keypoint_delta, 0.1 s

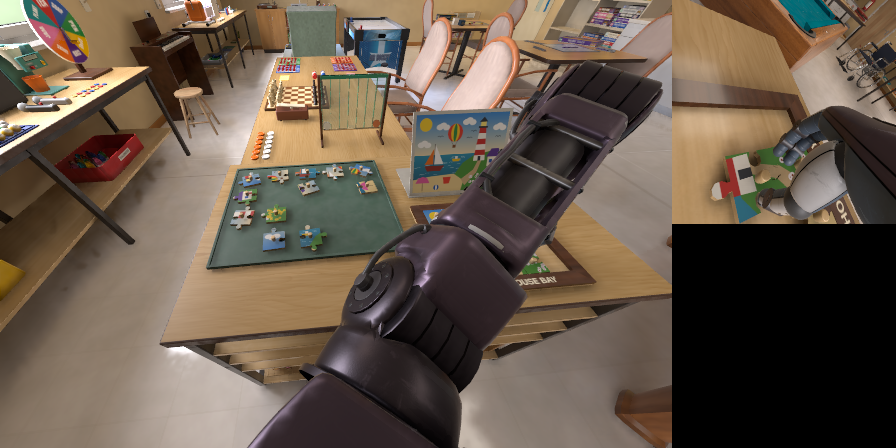R 487 457 367, 1 100 2, 73 0 -68, 32, tips 12 17 105, 20 61 105, 5 61 105, -9 34 54, -19 34 48. Base. Head -60 48. Camera 510, 0 74 67, 100 0 0

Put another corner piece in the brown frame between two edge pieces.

R461488501499500490503499512t500500500i500501500m500500500r500500502l500500501 B500500500
